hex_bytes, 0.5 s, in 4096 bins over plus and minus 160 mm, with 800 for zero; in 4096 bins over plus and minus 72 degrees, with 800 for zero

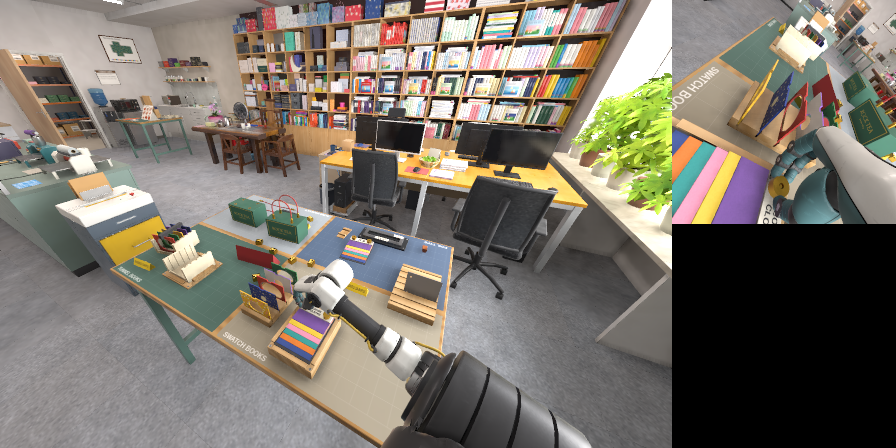R -100 635 492, -5 100 3, -82 -6 57, 16, tips 8 31 123, 25 60 125, 5 64 126, -10 42 56, -22 42 51. Base. Head -46 32. Camera 712, 0 54 84, 100 0 0

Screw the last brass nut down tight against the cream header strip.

7FB80380380080080084786B72780C7F48AE80680D8747FE8027E68657FB7EA83E800800800800800
